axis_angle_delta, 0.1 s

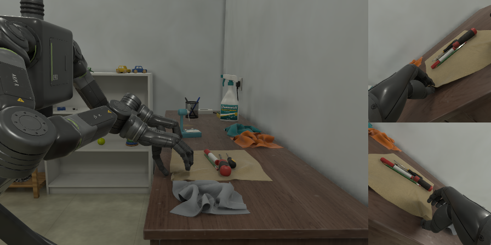R 446 -163 828, 34 0 -94, 94 -1 34, 49, tips 15 15 125, 21 78 126, 4 78 125, -13 79 122, -28 81 109. L 446 80 823, 35 -1 -94, -94 1 -35, 0, tips 15 -42 125, 21 -54 127, 3 -48 126, -13 -47 122, -27 -49 110. Base. Camera 429 -964 1108, 5 98 -18, 100 -4 1

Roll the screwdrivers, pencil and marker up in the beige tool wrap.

right position: 0.1 0.0 0.2; rotation: -0.41 0.91 -0.03 0.3; gripper: 4.8; thumb: 0.0 0.0 0.0; index: 0.0 0.0 0.0; middle: 0.0 0.0 0.0; ring: 0.0 0.0 0.0; little: 0.0 0.0 0.0
left position: 0.0 0.0 0.0; thumb: 0.1 -2.3 -0.9; index: -0.2 1.5 -0.6; middle: 0.1 0.7 -0.4; ring: 0.0 -0.1 0.0; little: 0.0 0.0 0.0
base: 0.0 0.0 0.0
